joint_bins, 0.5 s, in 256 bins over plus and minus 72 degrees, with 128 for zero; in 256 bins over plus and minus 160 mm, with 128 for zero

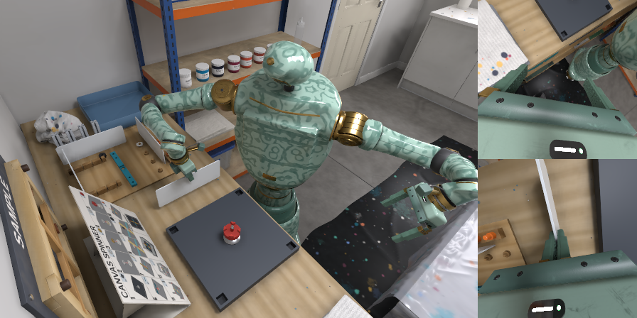R joints 60 70 -55 131 134 -121 -51, 328 -277 102, -21 12 -97, 48 88 0, 4. L joints -24 80 60 110 163 -122 -10, 361 411 274, 15 -54 -83, -96 -27 1, 110. Torso joints 288. Base. Camera 977 171 934, -68 -26 -68, -39 92 4

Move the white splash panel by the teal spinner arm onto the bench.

123 128 128 127 122 132 124 0 128 128 128 128 128 128 128 255 128 128 128 128
